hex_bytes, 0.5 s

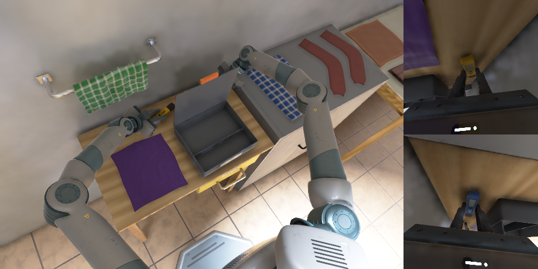R 135 1030 734, -57 74 -34, 51 0 -86, 28. L -92 1029 625, 47 61 63, -73 -14 67, 29. Base. Camera 1054, 8 89 46, 100 -9 0

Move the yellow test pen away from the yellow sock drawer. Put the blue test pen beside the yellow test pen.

8AB86639E9497F6968CF58127E13F88177FF814CFB800800800
